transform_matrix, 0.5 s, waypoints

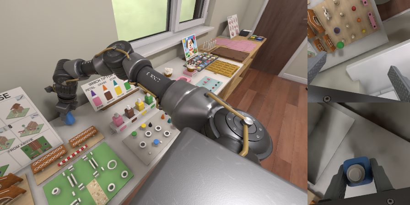R 742 -142 62, 34 27 -90, 62 -79 0, 39. L 422 321 332, -1 0 -100, -72 69 1, 110. Base. Camera 102 -67 555, 45 -59 -67, -79 -61 0
right matrix: 0.707 0.619 0.342 0.742 0.557 -0.785 0.271 -0.142 0.436 -0.001 -0.900 0.062; gripper: 0.039
left matrix: -0.690 -0.724 -0.005 0.422 -0.724 0.690 0.003 0.321 0.002 0.006 -1.000 0.332; gripper: 0.110
base: 0.000 0.000 0.000

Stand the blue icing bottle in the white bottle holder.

right matrix: 0.786 0.487 0.381 0.708 0.438 -0.874 0.213 -0.202 0.437 0.000 -0.900 0.151; gripper: 0.036
left matrix: -0.690 -0.724 -0.005 0.421 -0.724 0.690 0.003 0.321 0.001 0.005 -1.000 0.332
